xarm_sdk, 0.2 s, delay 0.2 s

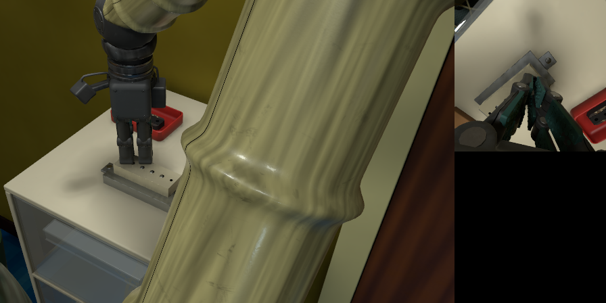R 510 69 934, 0 -1 -100, 84 54 -1, 5. Camera 15 -325 1446, 71 33 -63, 47 -88 7
arm.set_servo_cartesian([509.8, 68.8, 934.2, -179.5, 0.2, 123.0])
arm.set_gripper_position(41)

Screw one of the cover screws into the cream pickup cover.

arm.set_servo_cartesian([510.6, 75.5, 935.9, -179.9, 0.0, 141.5])
arm.set_gripper_position(155)
